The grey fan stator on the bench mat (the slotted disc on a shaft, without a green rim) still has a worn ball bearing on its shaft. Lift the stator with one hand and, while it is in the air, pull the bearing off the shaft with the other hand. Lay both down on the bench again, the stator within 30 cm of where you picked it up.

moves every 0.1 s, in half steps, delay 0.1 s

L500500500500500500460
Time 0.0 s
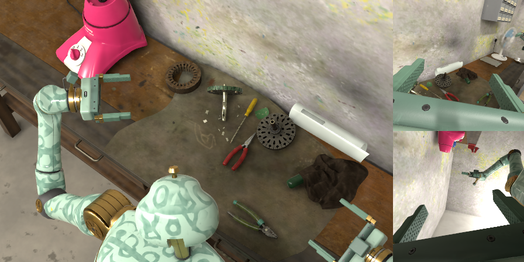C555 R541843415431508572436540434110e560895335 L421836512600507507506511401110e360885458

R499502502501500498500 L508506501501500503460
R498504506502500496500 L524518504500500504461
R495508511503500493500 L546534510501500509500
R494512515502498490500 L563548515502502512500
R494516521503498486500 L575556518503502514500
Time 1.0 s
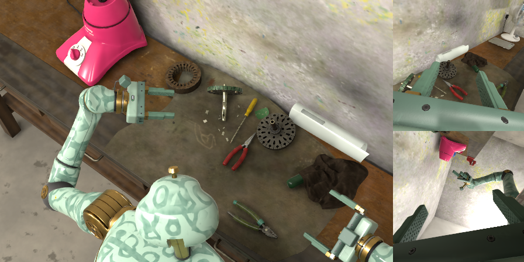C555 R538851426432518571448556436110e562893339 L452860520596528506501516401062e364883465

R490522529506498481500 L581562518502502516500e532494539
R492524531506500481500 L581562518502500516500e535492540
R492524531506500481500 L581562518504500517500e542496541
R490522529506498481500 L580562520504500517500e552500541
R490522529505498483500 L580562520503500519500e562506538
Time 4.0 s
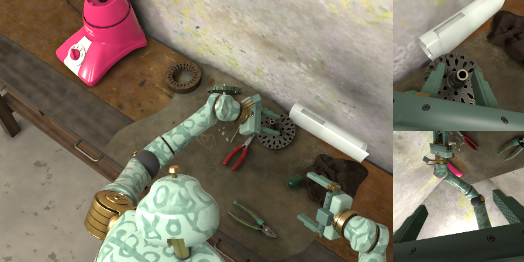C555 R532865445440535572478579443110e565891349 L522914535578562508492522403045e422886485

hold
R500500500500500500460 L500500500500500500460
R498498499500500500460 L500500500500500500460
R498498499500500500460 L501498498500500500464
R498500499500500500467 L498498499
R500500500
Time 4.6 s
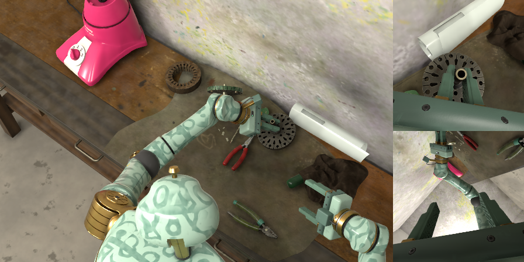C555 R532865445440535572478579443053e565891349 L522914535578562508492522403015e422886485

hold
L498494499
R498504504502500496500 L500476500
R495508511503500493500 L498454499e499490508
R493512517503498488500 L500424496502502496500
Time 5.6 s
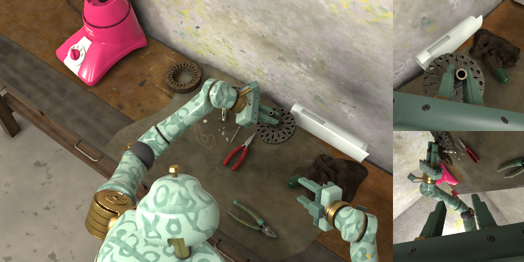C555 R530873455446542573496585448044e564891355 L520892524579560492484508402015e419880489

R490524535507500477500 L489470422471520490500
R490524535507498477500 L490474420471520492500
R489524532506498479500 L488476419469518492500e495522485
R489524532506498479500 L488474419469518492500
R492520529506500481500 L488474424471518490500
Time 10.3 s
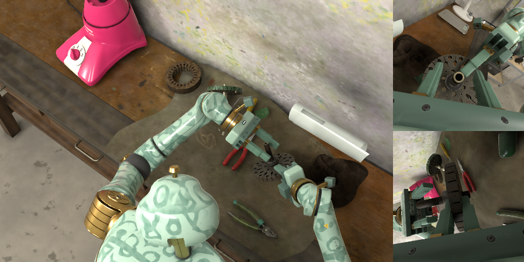C555 R518894481459552575525586455014e555894375 L516885491576538447456470415052e415888484

L500522489
L500522489
L500522489
L500518489
L499508493
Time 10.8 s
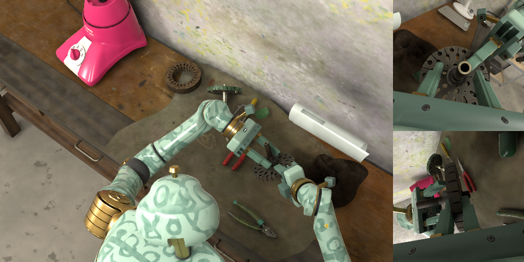C555 R518893481459552575525586455014e555894375 L516891488576538447456470415052e415891482

hold
hold
L498498499500500500460
L498498499500500500460
L499498497500500500467
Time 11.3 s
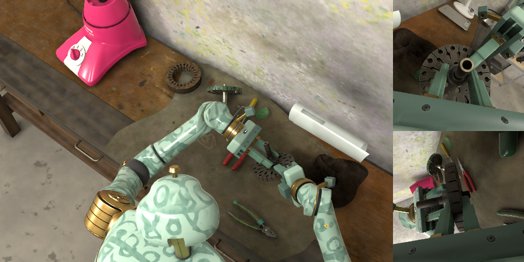C555 R517893481459552575525586455014e555894375 L516891488576538447456470415033e414891481

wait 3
L496490500
R501492498502500501500 L494482504
R501494498500500500500 L492474510
R502498496498500499500 L490470513
L489464515
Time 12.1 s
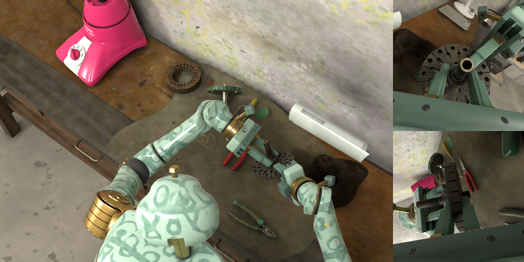C555 R517892481459551576524586456014e555893376 L516890489576539448457470415033e414890483

L486460518
L486462518
L492474510
R501494498506502502500 L494482504
R501496498 L495488502
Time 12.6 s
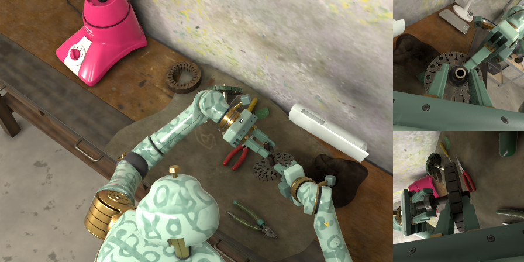C555 R517893481459552575526585454014e555893375 L514883493576538447457470415033e414886485

hold
L498496499
hold
hold
L495486502e504498500
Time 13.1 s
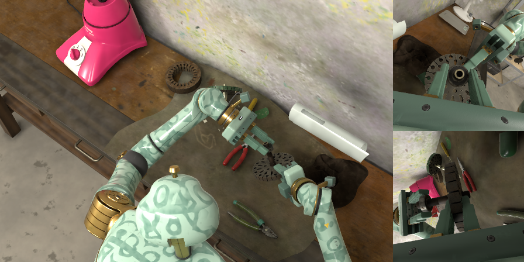C555 R517893481459552575525586455014e555893375 L514882493576538447457470415033e414886486

R501494498504500502500 L492472510
L487462516
R499494497 L485460520
R499492497503502503500 L488460523503498499500
R497492497 L490468529506494502500
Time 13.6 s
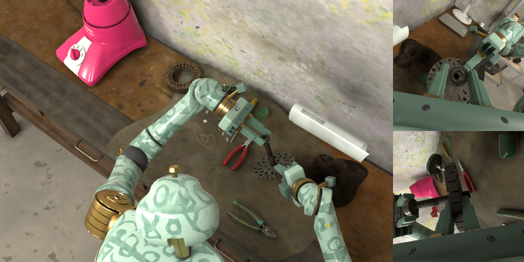C555 R518893481459551575525586455014e555893374 L511873498576538448457470415033e414881489

R494500500504498502500 L496480542509486504500
R490506503 L501494555513478505500
R485514505504496502500 L505508562516472509500
R482516506504494502500 L505520562518470509500
R478524506504492502500 L505538562519470508500
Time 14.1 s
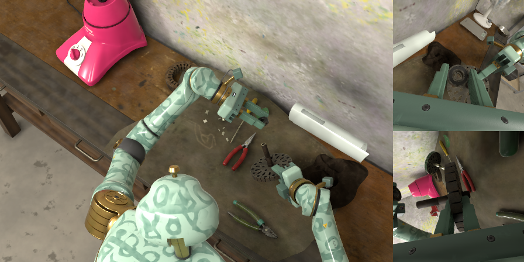C555 R515898482457551574526586456014e553895375 L511873513582548470477479405033e413877491

R477530510504492502500 L505558561519472508500e496520490
R477534510501492503500 L503576555517474507500e498528484
R482532508502494501500 L503588551514474508500e499532480
R486530503504496502500 L503590546513476505500
R488532502 L504592543513478505500
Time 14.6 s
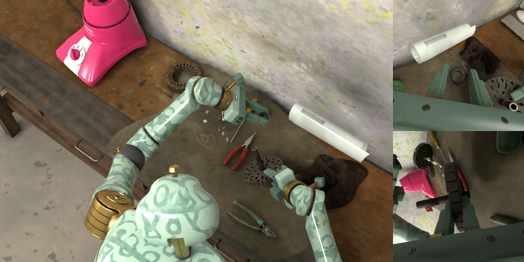C555 R510908485452551571529586458014e549897377 L513894529583556497502492400033e412884487

R494532500504498502500e481516494 L507592535511482505500
R498530499502498501500 L509594530508486506500
R501524498 L514592519507490503500
R499518497 L518588509504494502500
R498512495 L516576502
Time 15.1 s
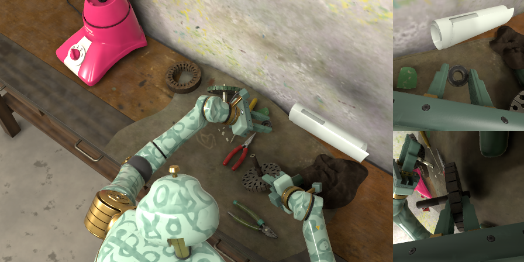C555 R509917486451551571529586458014e545900376 L516919536580559510513499401033e418890482

R499504497 L513558499502498501500
R499502497 L507540499
R499502497 L501526498
R499500497503500503500
L499502497
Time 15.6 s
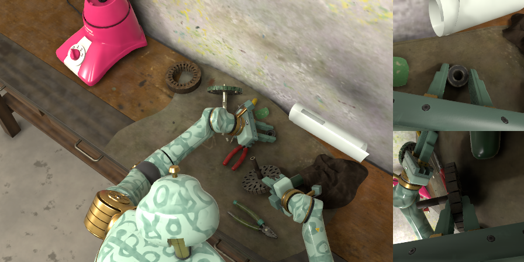C555 R509919485451550571528587459014e545901375 L518928537580559511513500401033e422892479

hold
hold
R498500499500500500540 L499502497500500500523
R498500499498500499540
R498502499498500499540
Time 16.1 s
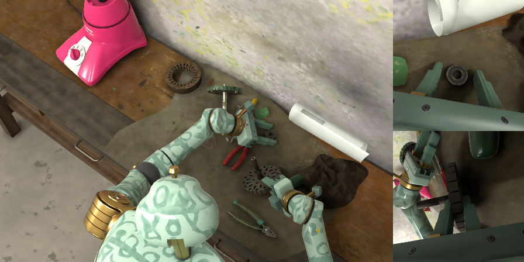C555 R509920485451550571528587459048e544901375 L518929536580559511513501401056e422892479

R500498500500500500533
hold
hold
R505496493 L496494500
R512488481 L487482499e489502500
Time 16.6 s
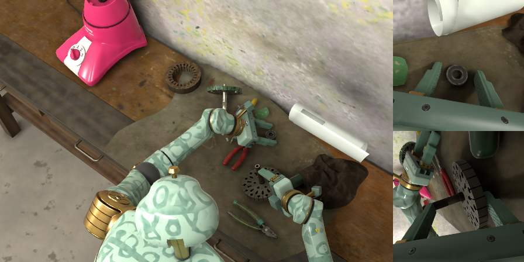C555 R509919485451550571528587459081e545901375 L517928537580559511513501401056e421893479

R522478468 L477464497
R529468456 L467448495
R530458454 L462438493
R530448454e532490464 L457434493
R531438456 L457434493
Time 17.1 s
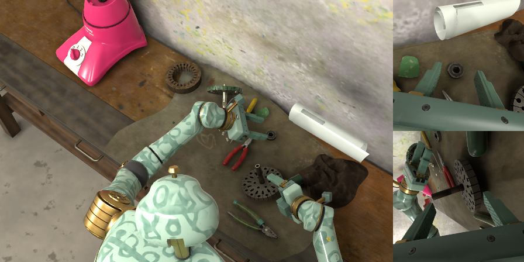C555 R516910474451550571528587459081e553899365 L509915536580559512514501401056e410891481

R528432458 L460438492
R523438464 L467446495
R517454475 L476460496498502499500
R511472485 L486476498
R505486493 L494488500
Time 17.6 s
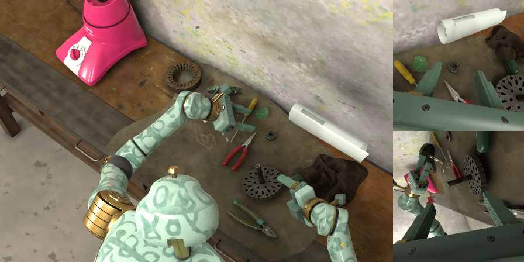C555 R522896466451550571528586458081e561894360 L501903534580559511513500401056e402887484

hold
hold
hold
hold
hold
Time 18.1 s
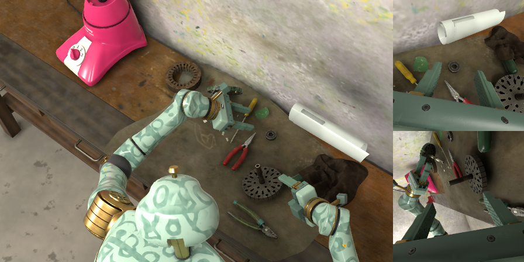C555 R522896466451550571528586458081e561893360 L501903534580559511513500401056e402887484

R500500500 L500500500
hold
R500500500
hold
hold
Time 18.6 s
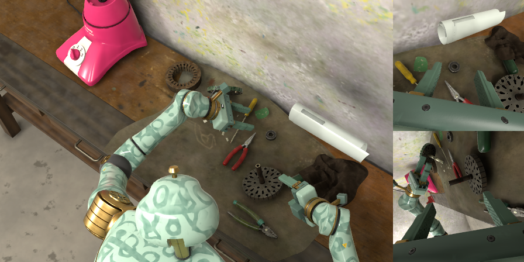C555 R522896466451550571528586458081e561894360 L501903535580559511513500401056e402887484

hold
hold
hold
hold
hold
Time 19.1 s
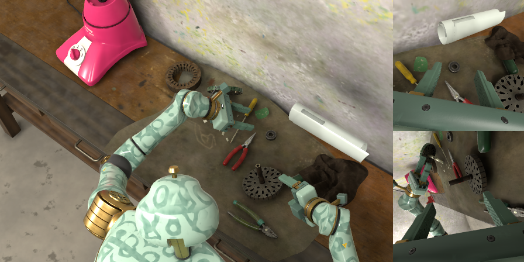C555 R522896466451550571528586458081e561894360 L501903535580559511513500401056e402887484

done
